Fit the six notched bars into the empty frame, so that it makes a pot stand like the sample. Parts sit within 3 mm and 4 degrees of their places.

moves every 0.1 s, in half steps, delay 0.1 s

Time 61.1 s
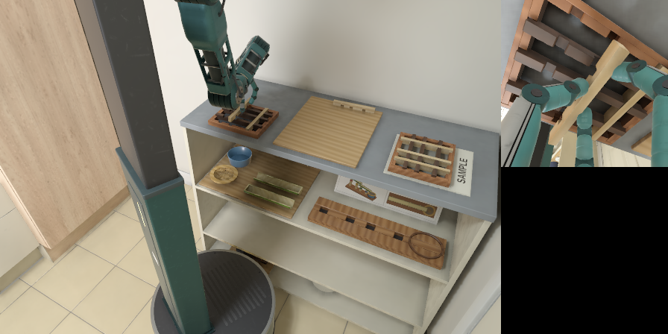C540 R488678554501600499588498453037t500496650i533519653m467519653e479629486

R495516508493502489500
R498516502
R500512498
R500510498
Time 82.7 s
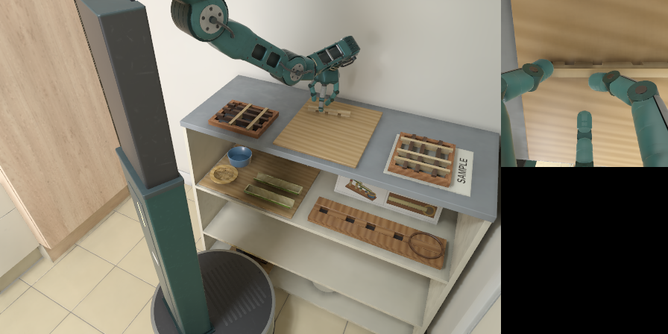C540 R566678553500600499567500425052t500455652i512507652m461523652e525618502

hold
Ri504502499m506496500
Rm504498502
Ri504502500m504498502
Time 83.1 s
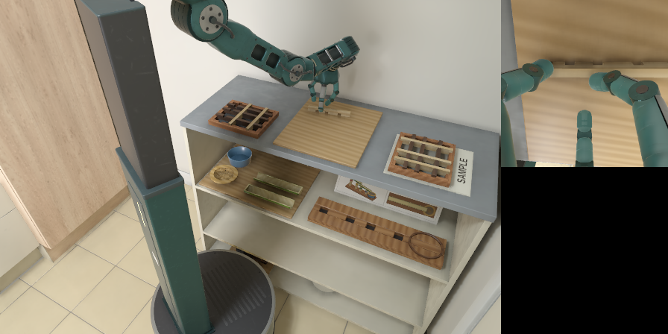C540 R566678553500600500567500426051t500455652i514508651m464521653e524618502

Ri505503500m504498502
Ri505503500
Ri505503500m504498501
Ri506503501m505497501
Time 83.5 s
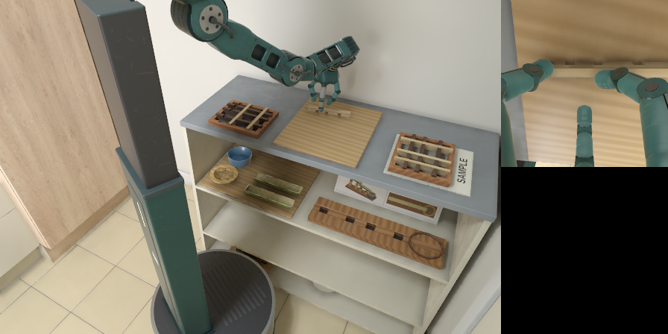C540 R566678553500600500567500426053t500455652i520511651m468518655e524618502

Ri506504501m505497501
Ri506504501m506496500
Ri506504500m507496499
Ri506504500m507496499
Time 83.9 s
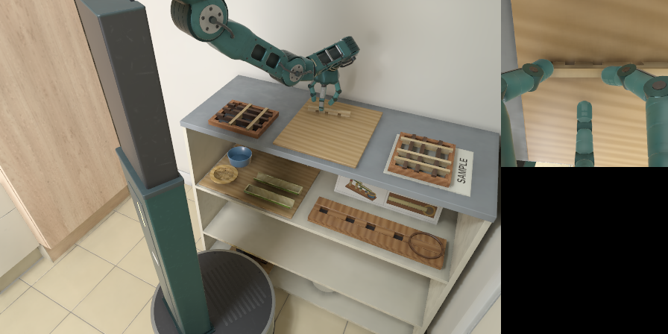C540 R566678553500600500567500426053t500455652i527515652m475515655e524618502

Ri507504500m507496499
Ri507504500m507496497
Ri507504500m507496498
Ri506503500m506496499
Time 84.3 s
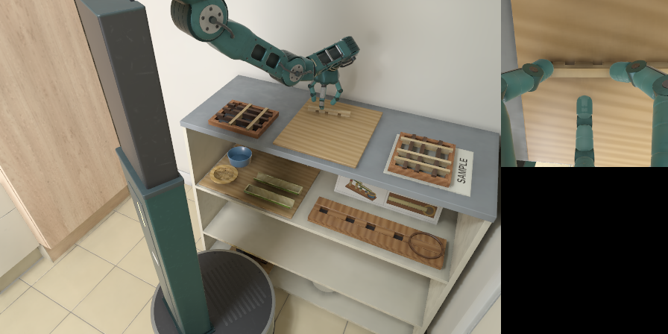C540 R566678553500600500567500426053t500455652i535520652m483510653e524618502

hold
hold
hold
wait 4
R500508502
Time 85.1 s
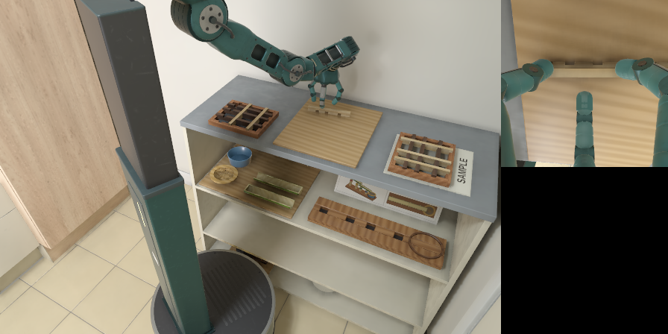C540 R566678553500600500567500426052t500455652i538522652m487507653e524618502

R500518502
R500524502
R500524502
R500520500
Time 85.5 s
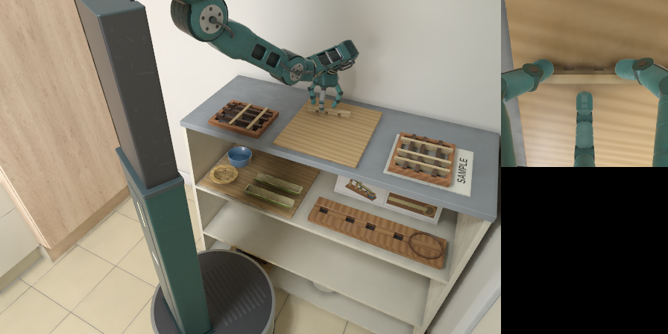C540 R566682553500600500567500426052t500455652i538522652m487507653e525618502

R500516500
hold
hold
hold
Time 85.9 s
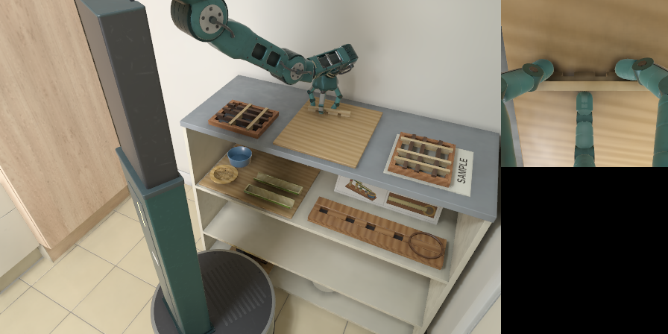C540 R566684553500600500567500426052t500455652i538522652m487507653e525617502

Rt500506500i495497500m509495495
hold
Rm508495496
Rm506497497
Ri498499500m506496497
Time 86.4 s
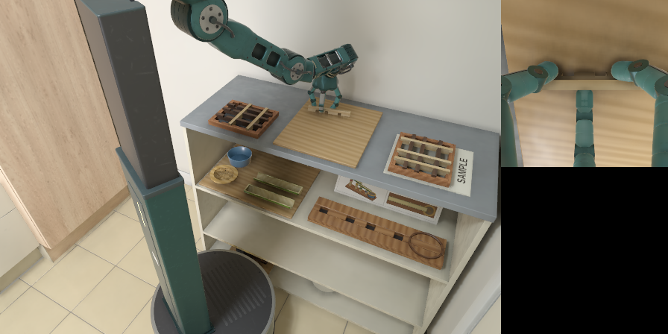C540 R566684553500600500567500426040t500461653i535520652m495503649e525617502

Rt500502500i497498500m507496497
Rt500503500i496498500m507496496
Rt500504499i495497499m508496495
Rm509495494
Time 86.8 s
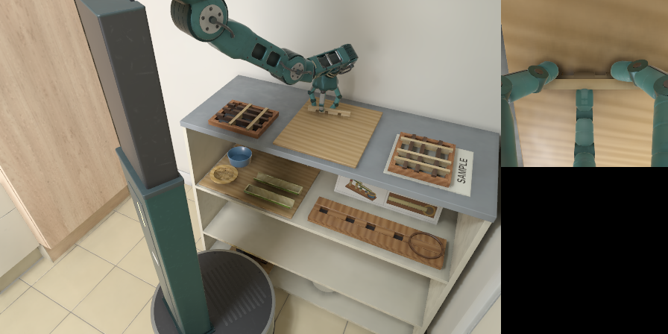C540 R566684553500600500567500426039t500461653i534520653m496502649e525617502

Rt500504499i494497499
hold
hold
R500484500
R500466500502500498500
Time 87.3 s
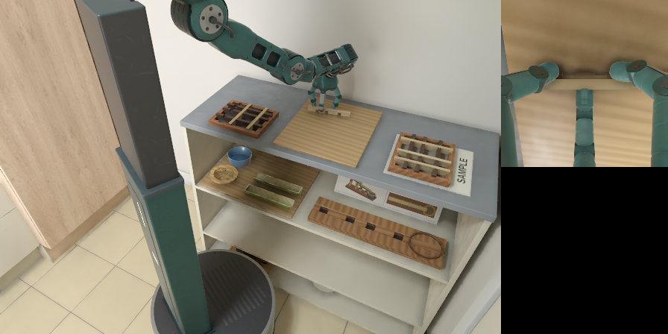C540 R566683553500600500567500426038t500461653i533519653m496502649e525618502

R496448502509496493500
R492442499514490485500
R488450499523482470500
R484466500532476459500
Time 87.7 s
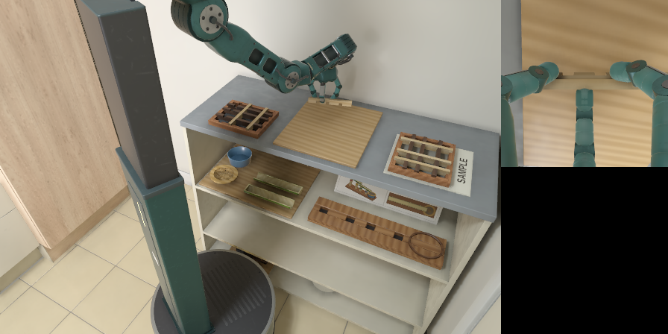C540 R565672554512599511572499430038t500461653i533519653m496502649e519627497

R479480504535470453500
R483486510533468449500
R486492519530464447500
R487494525522460446500
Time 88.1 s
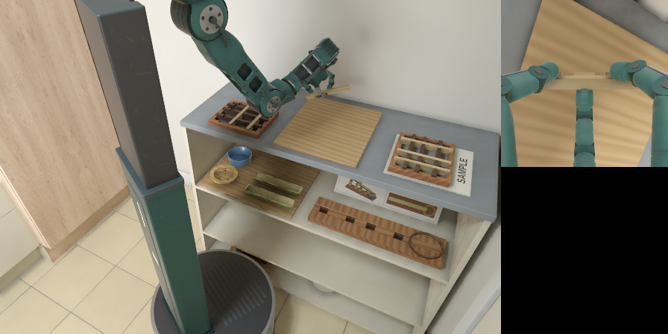C540 R562668557539583539584486447038t500461653i533519653m496502649e505640488

R487496531509454449500
R484498535497450451500
R475498530487450454500
R463500522481450456500
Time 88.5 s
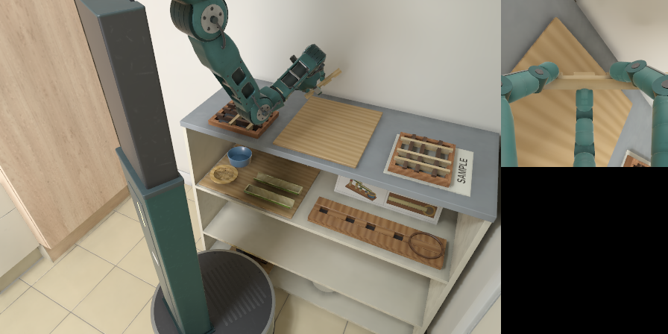C540 R559667564549567556586455478038t500461653i533519653m496502649e499643487

R454500513476448457500
R449500509472448459500
R449500511470450461500
R452500515470450461500
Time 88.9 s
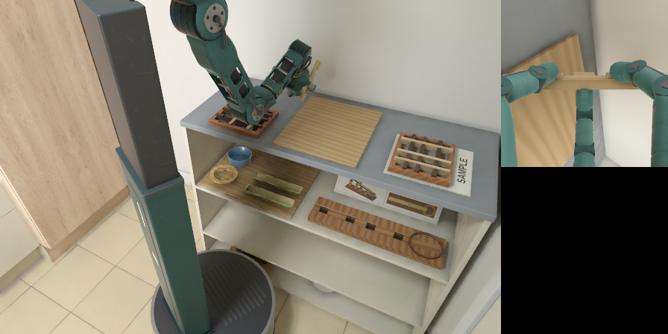C540 R549667566547563562569430519038t500461653i533519653m496502649e493644489

R459498524470450461500
R464500534472450461500
R467500545472448461500
R469500549474448459500
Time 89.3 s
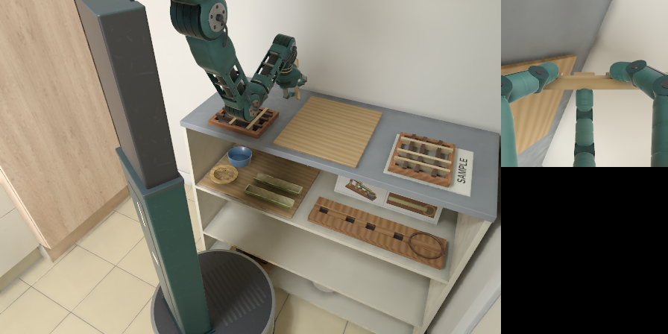C540 R541667573542564565533423554038t500461653i533519653m496502649e490643494

R470498553476448457500
R466502555476448457500
R463502550476450459500
R457502544474448459500
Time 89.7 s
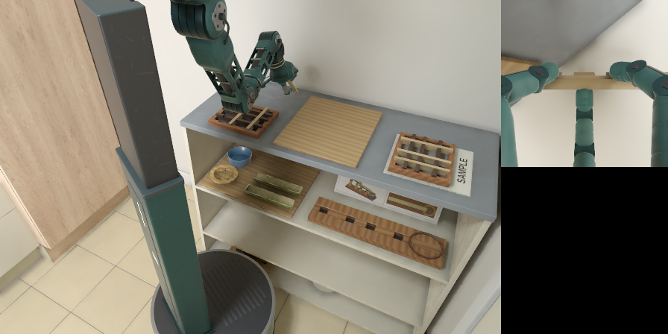C540 R534667584536564568486431571038t500461653i533519653m496502649e486641501

R450504533474448461500
R443506524474448461500
R437506509472448465500
R434506497469446467500
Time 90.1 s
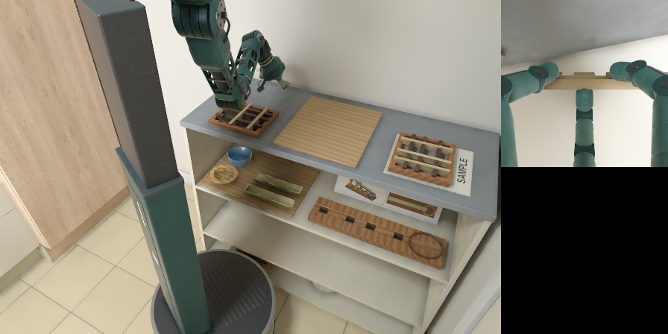C540 R522669590528569567442456569038t500461653i533519653m496502649e480641502

R433504487465446472500
R434504481462446476500
R436500475460446480500
R437502467457446483500
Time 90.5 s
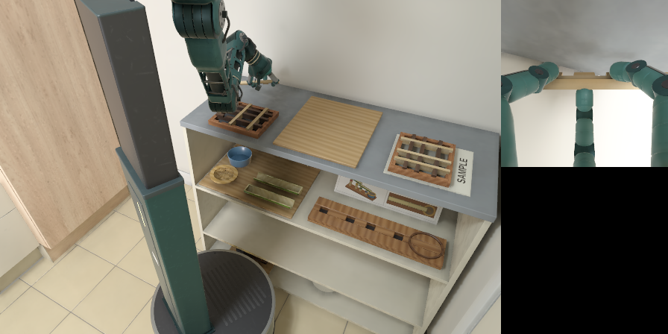C540 R507670586517581556413486547038t500461653i533519653m496502649e474643500

R438500459455446485500
R439500451455446489500
R440500443456446493500
R440500437456444495500
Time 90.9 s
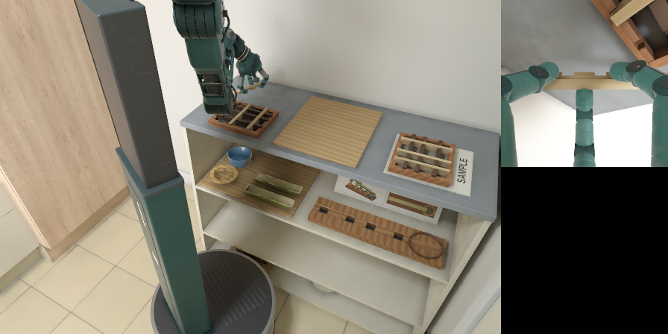C540 R494670575507595532401503511038t500461653i533519653m496502649e471643499

R442502436458442496500
R446506440462440498500
R448518456470438501500
R455528471478438500500
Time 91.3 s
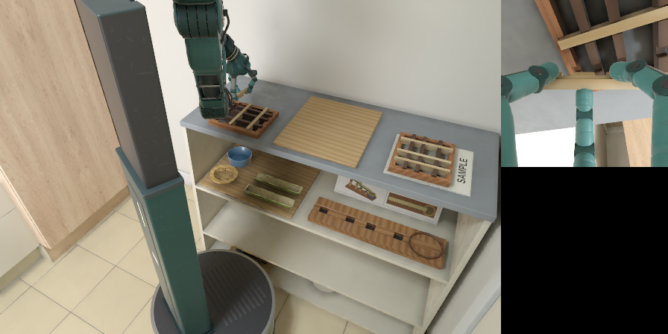C540 R482672562501600507406503467038t500461653i533519653m496502649e468645495

R469532487488456501500
R485532494494480501500
R496522500498494500500
hold
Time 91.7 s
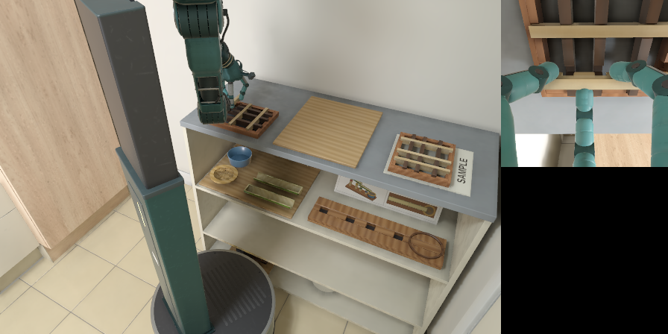C540 R478678560500600500415500448038t500461653i533519653m496502649e467647491

R500500500502500500500
hold
hold
R500502500495500493500
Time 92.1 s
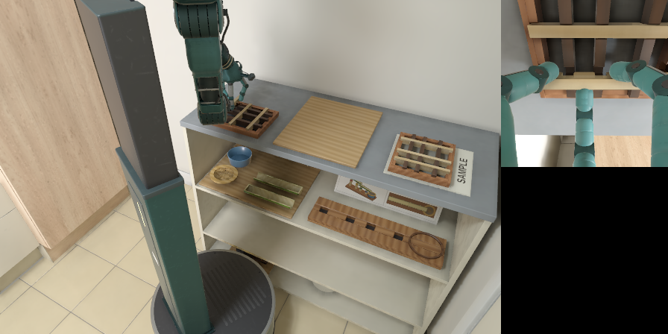C540 R478678560500600501415501448038t500461653i533519653m496502649e467647491

R498506502490500485500
R496508504490500483500
R496508502491500487500
R500510500
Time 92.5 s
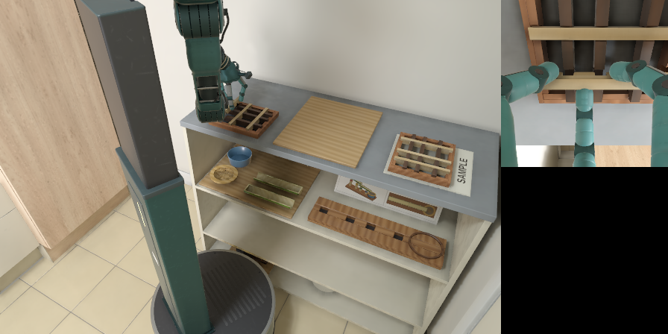C540 R477679561510599494415506448038t500461653i533519653m496502649e465646493

R500512498498500498500
R502512498
R500510500
R500510500
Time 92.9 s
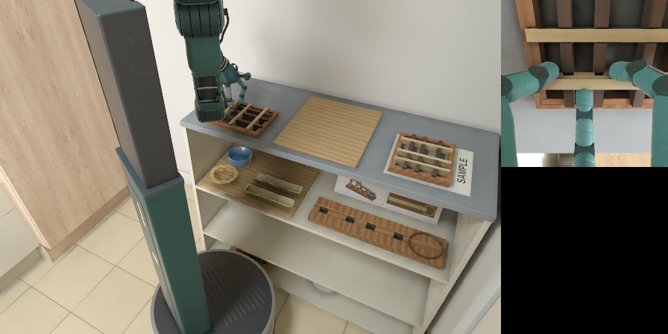C540 R478682560511599493415506448038t500461653i533519653m496502649e465646493

R500508500
R500508500
R500510500
R500512500
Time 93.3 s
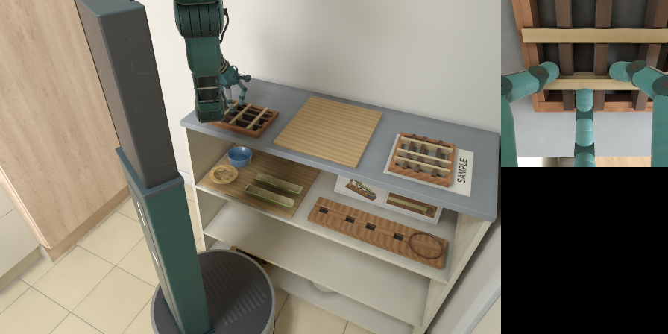C540 R478684561511599493415506448038t500461653i533519653m496502649e465646493

R500512500
R500508500
hold
hold
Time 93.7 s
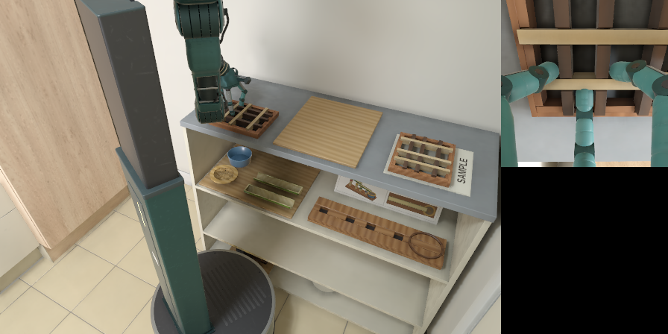C540 R478685560511599493415506448038t500461652i533519653m496502649e465646492

Rt500490500i507504500m493504503
Rt500489500
Rt500489500i507504500m492504504
Rt500498500i504503500m494503503
Rt500502500i501500500m498501501
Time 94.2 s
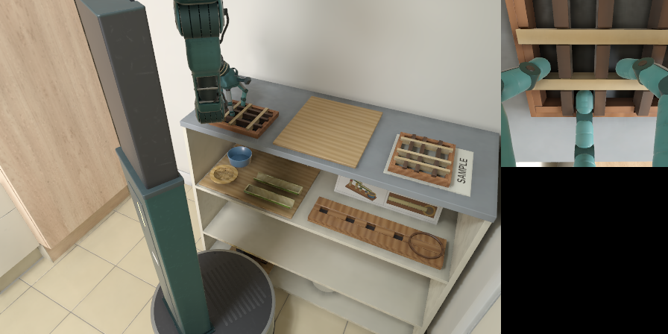C540 R478685560511599493415506448055t500452652i541523653m490506652e465646492

Rt500506500i498499500m497501501
Rt500504500
Rm498501500
hold
Rt500499500
hold
Rm498501502
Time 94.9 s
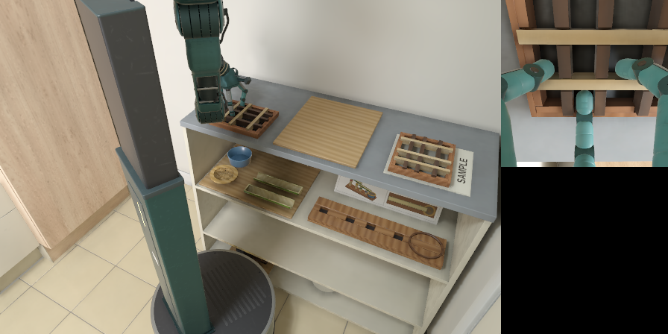C540 R478685560511599493415506448051t500456652i539522653m489506652e465646492

R500498500
R500492500
R500482502
R500468502m501500500
R500462500
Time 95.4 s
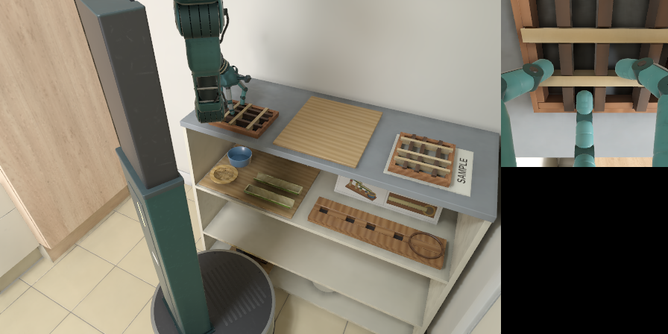C540 R478682561511599493415506448052t500455652i539522653m488507653e465646493

R500474498
hold
hold
R500500500
R500496498t500506500i495497500m486508501
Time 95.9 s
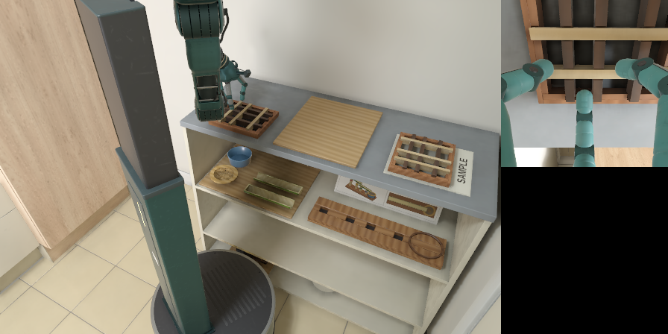C540 R478678560511599493415506448051t500455652i539522653m489506653e465646494

R499482486502500498500t500499500i500500499m472516500
R497464470506500499500t500493500i506503500m470517499
R495444453510500499500t500486500i512507500m474515499
R496432443514500499500t500484500i515509500m480511499
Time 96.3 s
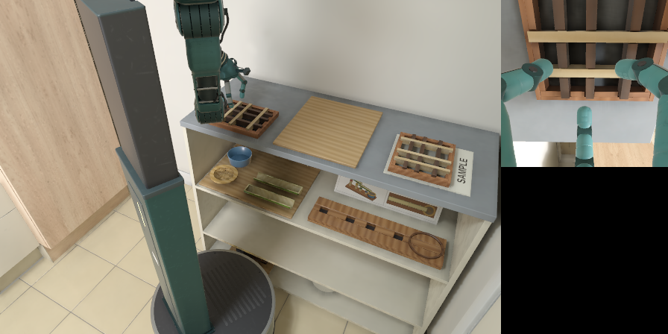C540 R477671555512599498415509448081t500450653i542524653m459524653e465647490

R496432443512500499500t500483500i516509500m483510500
R495440449510500499500t500484500i516509500m484509500
R496454461508500499500t500482500i516509500m484509500
R499470474t500483500i515509499m484509499
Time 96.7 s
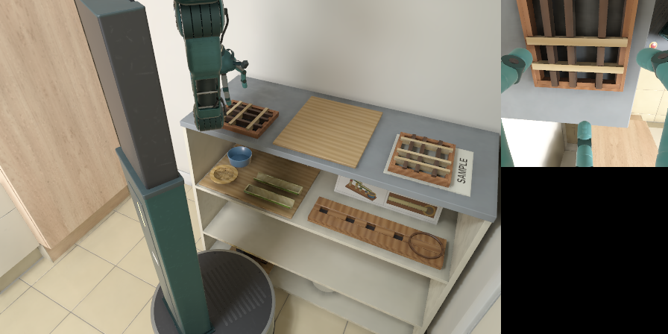C540 R476659545513599507415515449127t500428653i562536653m438536653e464649484

R499484488502500500500t500490500i511506499
Rt500494499
Rt500496499
R500500500t500498500
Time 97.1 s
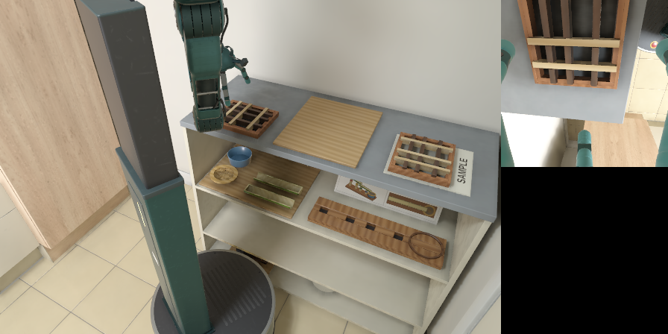C540 R476657543513599508415515449148t500416652i573542652m427542652e464649484

hold
hold
hold
hold
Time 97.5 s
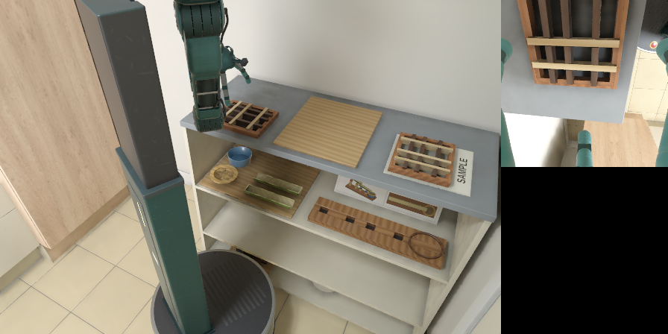C540 R476657543513599508415515449148t500415653i573542652m427542652e464649484

hold
hold
hold
hold
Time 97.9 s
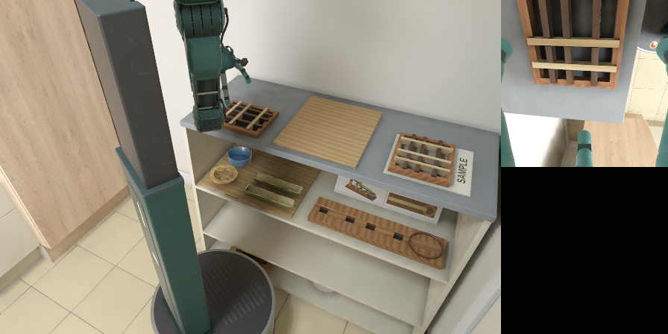C540 R476657543513599508415515449148t500415653i573542652m427542652e464649484

done
